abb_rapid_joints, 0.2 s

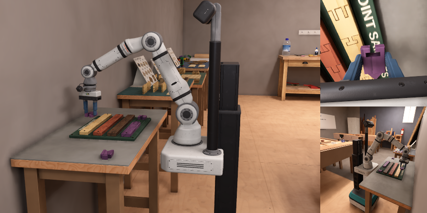R joints -2 21 99 0 59 -78, 581 20 77, 1 0 -100, 98 -18 1, 43. Torso joints 388. Base. Camera -129 1768 505, 18 -96 -21, -98 -18 0
MoveAbsJ [-2.1,21.4,99.2,0.0,58.8,-77.7], vmax, fine, tool0;
g_MoveTo 43.1;
Set_torso [387.7];
Set_base [0.0,0.0,0.0];

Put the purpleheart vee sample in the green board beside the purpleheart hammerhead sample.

MoveAbsJ [-1.1,13.4,110.8,0.1,55.9,-81.7], vmax, fine, tool0;
g_MoveTo 33.8;
